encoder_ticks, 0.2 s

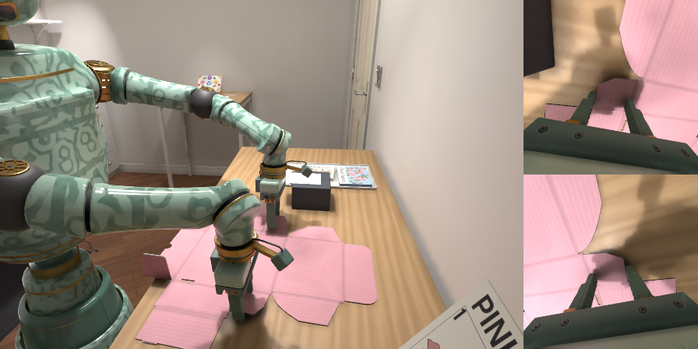R joints 83 11 -89 44 113 -91 57, 619 -122 21, 0 10 -100, 5 -99 -10, 51. L joints 83 22 -90 58 113 -89 64, 604 169 21, 1 -10 -99, 5 -99 10, 51. Torso joints 331. Base. Camera 790 -547 474, -26 88 -40, 96 28 -3
2995,2179,1040,2554,3337,1012,2695,51,2997,2301,1022,2703,3329,1037,2777,51,331,0,0,2048

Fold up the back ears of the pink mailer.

3022,2174,1044,2578,3361,978,2735,45,3036,2292,1006,2720,3367,1014,2810,44,330,0,0,2048
